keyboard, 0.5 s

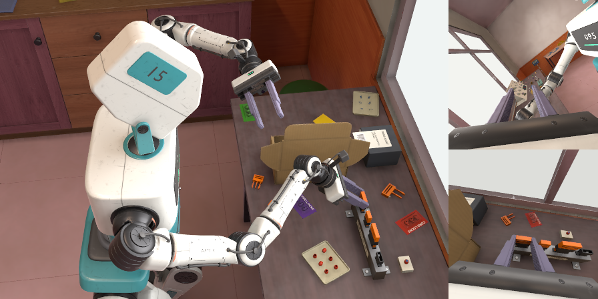R 399 1481 1077, 71 70 8, 11 0 -99, 39. L 108 1170 1118, 23 8 -97, -85 50 -16, 50. Base. Camera 2339, -1 76 65, 100 1 0

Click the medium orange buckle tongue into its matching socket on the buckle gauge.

R> f4 s1 x11
